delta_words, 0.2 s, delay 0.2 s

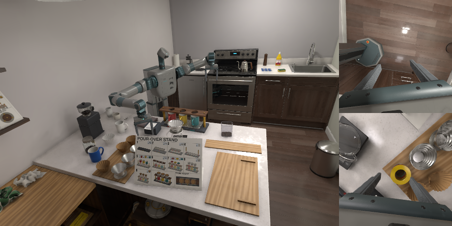R -269 816 1291, 1 100 0, -95 1 -32, 104. L 404 674 2091, 0 100 0, 100 0 -8, 104. Base. Camera 923, -4 45 89, 100 10 0

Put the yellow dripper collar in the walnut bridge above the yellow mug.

R left 17 down 7 near 10 tipaway 0 L right 0 B500500500
